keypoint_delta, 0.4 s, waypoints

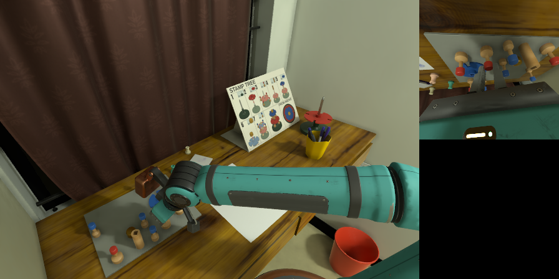R -160 553 426, -43 85 30, -56 0 -83, 18. Camera 617, -2 56 83, 100 4 0

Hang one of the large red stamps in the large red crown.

R502491501490500485510500514
